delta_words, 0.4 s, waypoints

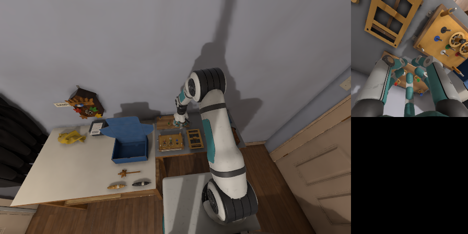R 41 841 592, 0 100 0, -96 0 28, 26, tips 0 -21 146, 20 -6 146, 12 17 146, -12 17 146, -20 -7 146. Base. Camera 1829, 0 78 62, 100 0 0

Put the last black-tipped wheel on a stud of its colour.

R right 38 down 29 away 68 tipaway 0 close 1t500501500i500500499m500500500r499500499l500500500 B500500500
